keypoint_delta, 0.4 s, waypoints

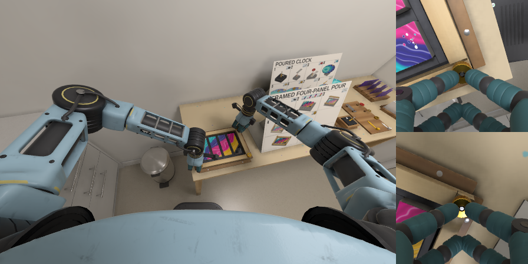R 230 602 408, 0 100 0, 80 0 60, 5, tips 18 -11 129, 19 10 129, -19 5 128, -19 -5 128. L -9 602 208, 0 100 -1, -18 -1 -98, 5, tips 20 10 129, 19 -11 129, -19 -5 128, -19 6 128. Base. Head 0 57. Camera 648, 0 84 54, 100 0 0

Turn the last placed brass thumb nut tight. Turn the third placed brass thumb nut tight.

R494503497502500507500499490t500516492i500474485m500479487r500521487 L502502502498501505500501495t499487494i500521489m500517490r500483490 B500500500 E501500
